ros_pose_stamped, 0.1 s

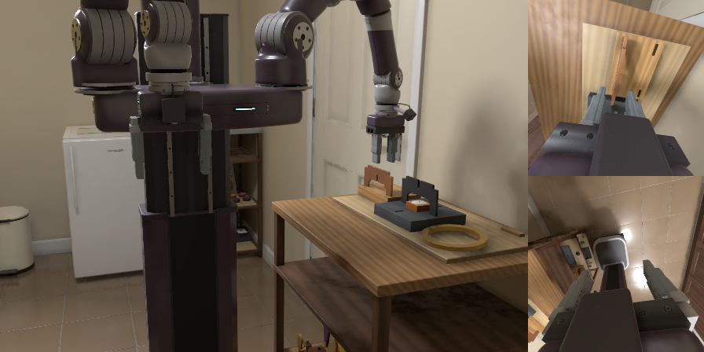R 333 -104 252, 0 0 -100, 0 -100 0, 94. L -101 554 143, 0 0 -100, -3 100 0, 38. Base. Camera 1148 -221 426, -92 31 -23, 32 95 0
right_pose: {position: {x: 0.3330, y: -0.1045, z: 0.2516}, orientation: {x: 1.000, y: 0.000, z: 0.000, w: 0.000}}
right_gripper: {position: 0.0940}
left_pose: {position: {x: -0.1009, y: 0.5538, z: 0.1433}, orientation: {x: -0.013, y: 1.000, z: -0.002, w: 0.000}}
left_gripper: {position: 0.0376}
base: {forward: 0.0000, left: 0.0000, turn_left: 0.000}

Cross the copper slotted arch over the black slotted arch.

right_pose: {position: {x: 0.3332, y: -0.1041, z: 0.2516}, orientation: {x: 1.000, y: 0.000, z: 0.000, w: 0.000}}
left_pose: {position: {x: -0.1009, y: 0.5541, z: 0.1413}, orientation: {x: -0.013, y: 1.000, z: -0.002, w: 0.000}}
